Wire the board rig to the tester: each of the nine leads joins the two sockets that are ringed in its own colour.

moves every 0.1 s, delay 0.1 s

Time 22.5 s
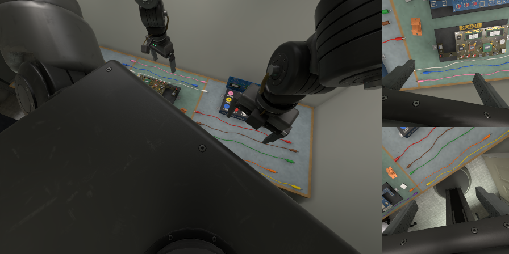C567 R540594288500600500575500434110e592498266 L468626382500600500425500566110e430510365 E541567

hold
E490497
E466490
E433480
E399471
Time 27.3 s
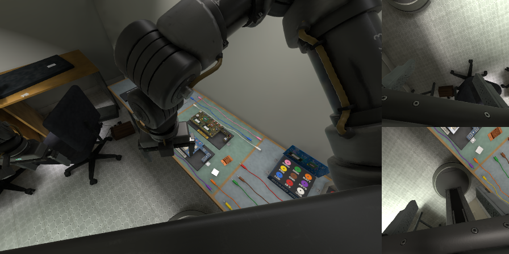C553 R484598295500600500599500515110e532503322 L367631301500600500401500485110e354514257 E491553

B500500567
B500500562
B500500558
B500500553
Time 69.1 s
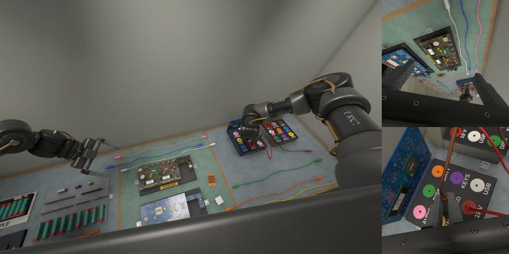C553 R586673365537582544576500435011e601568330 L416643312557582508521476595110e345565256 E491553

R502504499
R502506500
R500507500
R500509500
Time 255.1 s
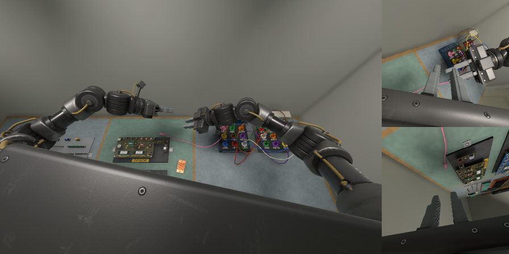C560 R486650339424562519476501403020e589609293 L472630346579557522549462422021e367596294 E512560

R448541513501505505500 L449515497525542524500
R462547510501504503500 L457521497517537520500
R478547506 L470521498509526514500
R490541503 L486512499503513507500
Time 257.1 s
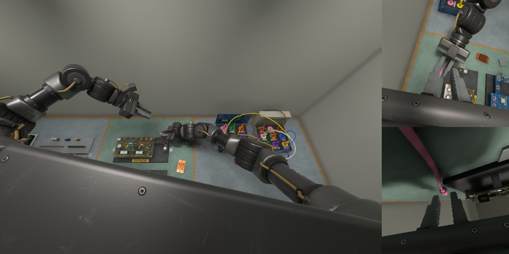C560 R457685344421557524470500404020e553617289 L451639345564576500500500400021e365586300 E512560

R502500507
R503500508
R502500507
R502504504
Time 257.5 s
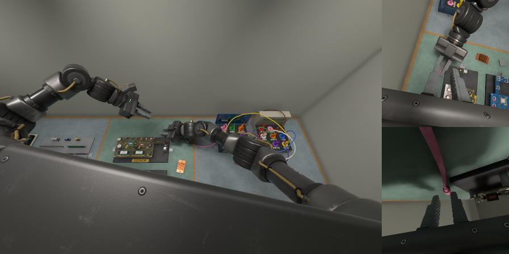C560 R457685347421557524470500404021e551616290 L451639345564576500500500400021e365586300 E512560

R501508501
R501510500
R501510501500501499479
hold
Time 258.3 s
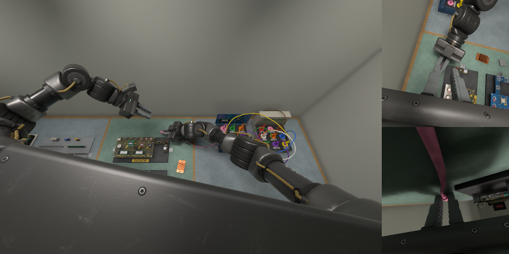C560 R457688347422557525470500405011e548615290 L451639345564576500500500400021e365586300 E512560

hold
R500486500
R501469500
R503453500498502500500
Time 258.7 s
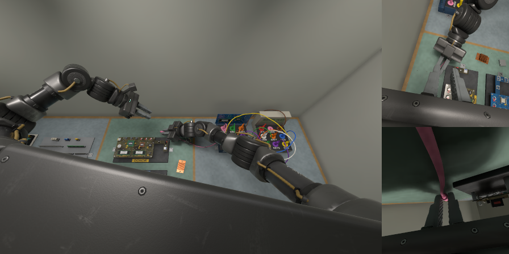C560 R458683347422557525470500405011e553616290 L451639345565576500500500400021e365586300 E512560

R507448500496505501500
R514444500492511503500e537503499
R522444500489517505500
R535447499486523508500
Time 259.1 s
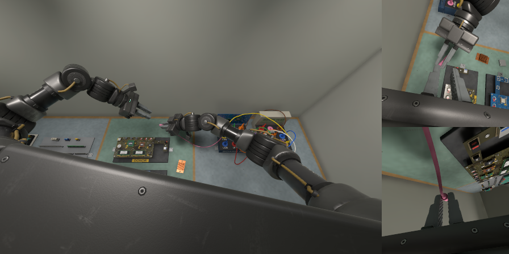C560 R463662347424558530457490410011e567616291 L451639345565576500500500400021e365586300 E512560

R546451499485527510500
R557458500483529513500
R563464500482530516500
R567471500481530518500
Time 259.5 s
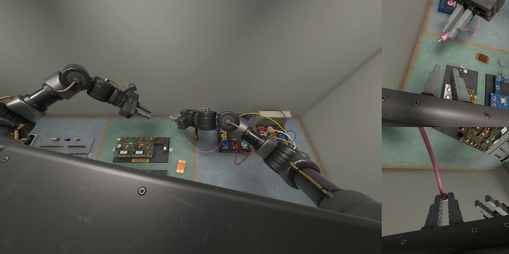C560 R483645347429554546432464436011e585621282 L451638345565576500500500400021e365586300 E512560

R569476500481530519500e542511463
R571481501480529520500e541507463
R572485501480528521500e541503465
R574488501479527522500
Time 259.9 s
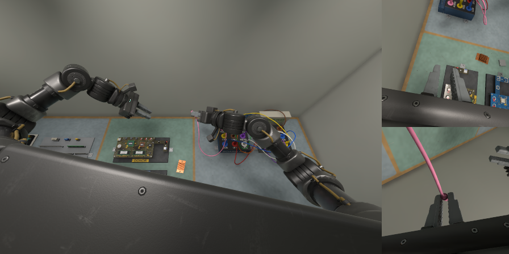C560 R510637347436550558428434477011e601624268 L451639345565576500500500400021e365586300 E512560

R574490501478526523500
R573492500478525523500
R574494500476526523500
R574495500475526523500
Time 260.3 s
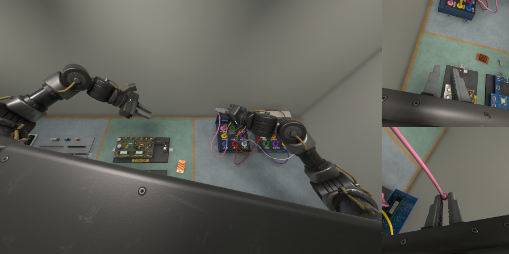C560 R538633347443550565451416522011e617620257 L451639345564576500500500400021e365586300 E512560

R575497501474527524500
R575500501473528524500
R574502501472528524500
R574503501471529524500
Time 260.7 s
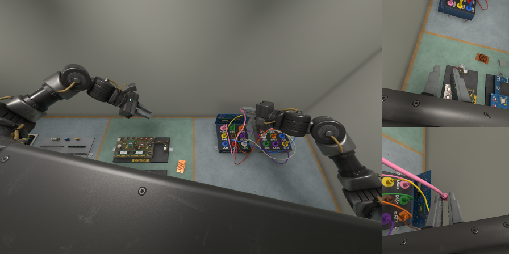C560 R567633347450556566494422562011e631611250 L451639345564576500500500400021e365586300 E512560

R574506500469531524500
R573510500467532523500
R572515500466534522500
R569524501465535520500
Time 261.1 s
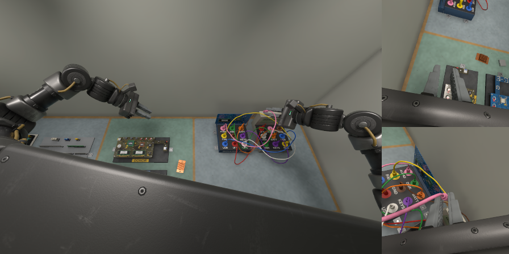C560 R595636347457568559544459580011e639601249 L451639345564576500500500400021e365586300 E512560

R563534501466534517500
R548546501473526512500e499490519
R534555500482517507500
R518554500491509502500
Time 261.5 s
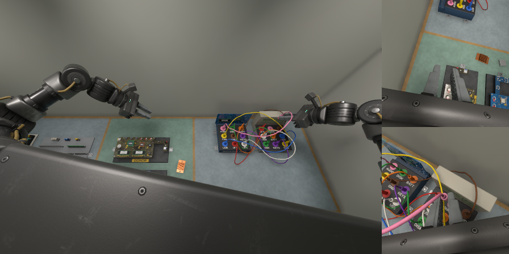C560 R615652347462580546575498566011e639597255 L451639345564576500500500400021e365586300 E512560

R509547500
R502538500
R500530500
R499519500
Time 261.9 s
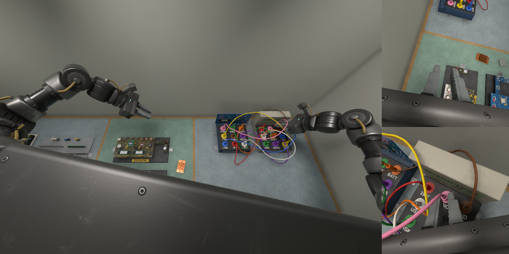C560 R618668348463582545577500563011e636602257 L451639345564576500500500400021e365586300 E512560

hold
hold
hold
hold
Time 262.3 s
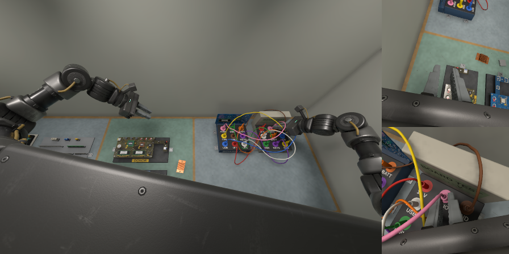C560 R618670348464582545577500563011e635603257 L451639345564576500500500400021e365586300 E512560

hold
R497501501
R494502502
R494503502
R497502501
R499503500
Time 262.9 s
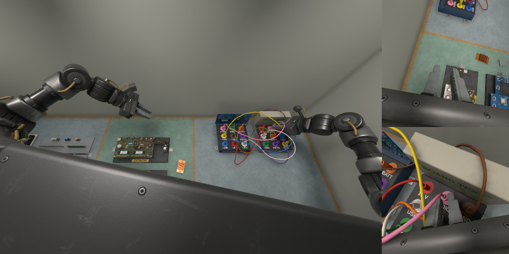C560 R616671348464582545577500563011e634603258 L451639345564576500500500400021e365586300 E512560

R500505500
R500509500
R500513500
R500516500
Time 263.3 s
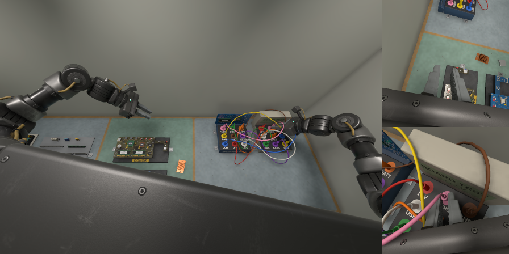C560 R616673348464582545577500563011e633604258 L451639345564576500500500400021e365586300 E512560

R500518500
R500518500
hold
R500509500
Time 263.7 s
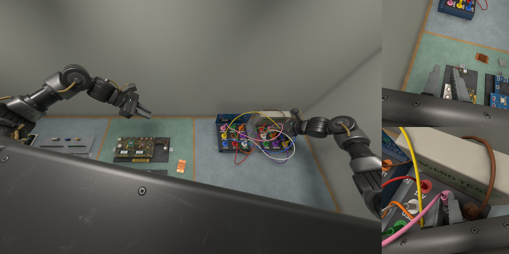C560 R617676350463580547577499564012e633605260 L451639345565576500500500400021e366586301 E512560

R500502500
R500500500
R500498500
hold
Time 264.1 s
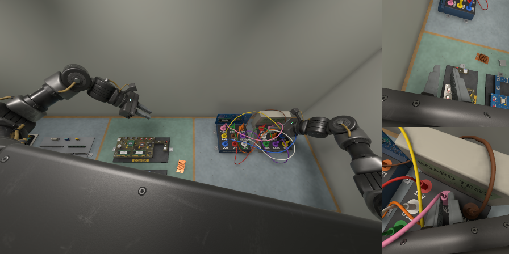C560 R616676348463581545577500564011e632605258 L451639345564576500500500400021e365586300 E512560

hold
hold
hold
R500498500500500500510
R500498500500500500506
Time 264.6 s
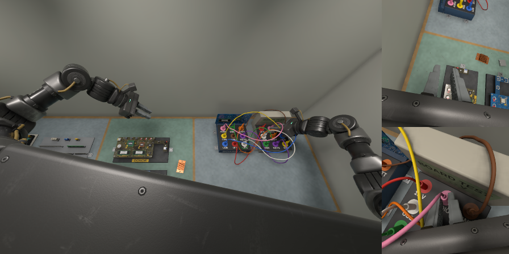C560 R616676348464582545577500564011e632605258 L451639345564576500500500400021e365586300 E512560

hold
hold
R501499498
R502496497
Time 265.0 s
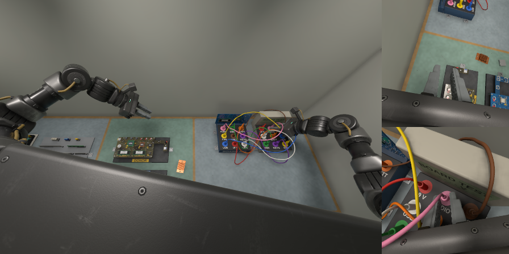C560 R616675348464582545577500564017e633604259 L451639345564576500500500400021e365586300 E512560

R505491494
R507485491e507497491
R509479488
R511474486
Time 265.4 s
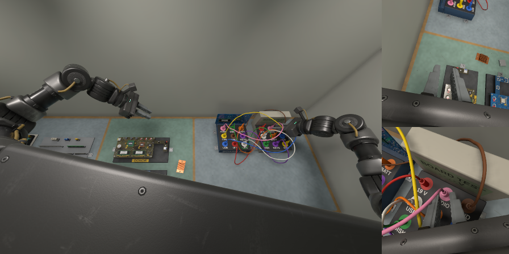C560 R618670345464582545577500563017e635603255 L451639345564576500500500400021e365586300 E512560

R512466485
R510455487
R507442486
R504434485e526462486
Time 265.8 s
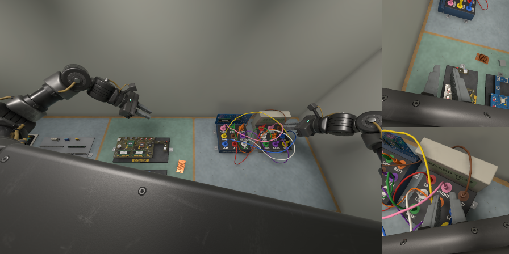C560 R622653340464582545577499563017e642596249 L451639345564576500500500400021e365586300 E512560

R499431482500499501526e529452484
R495432479e528447482
R491447479e521456483
R491469482e513471485
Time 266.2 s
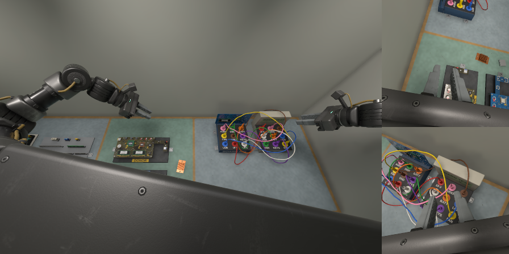C560 R621628333464582545577499564043e653578242 L451639345564576500500500400021e365586300 E512560

R492489488e506487490
hold
R498500499
R500500500500500500500
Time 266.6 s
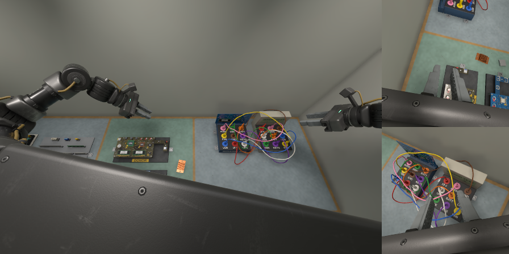C560 R619625330463582545577500564043e654575239 L451638345564576500500500400021e365586300 E512560

hold
hold
hold
hold
hold
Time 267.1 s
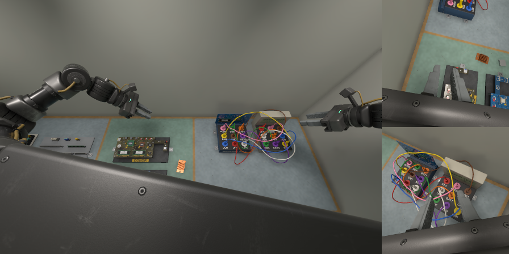C560 R619625330463582545577500564043e654575239 L451638345564576500500500400021e365586300 E512560

hold
hold
hold
hold
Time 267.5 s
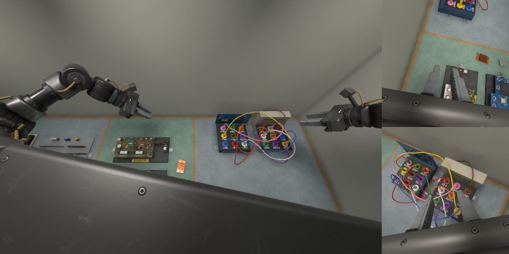C560 R619625330463582545577500564043e654575239 L451638345564576500500500400021e365586300 E512560

hold
hold
hold
hold
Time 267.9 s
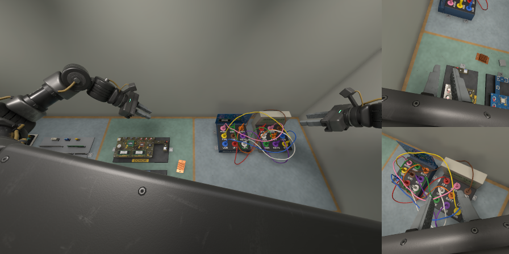C560 R619625330463582545577500564043e654575239 L451638345564576500500500400021e365586300 E512560

done
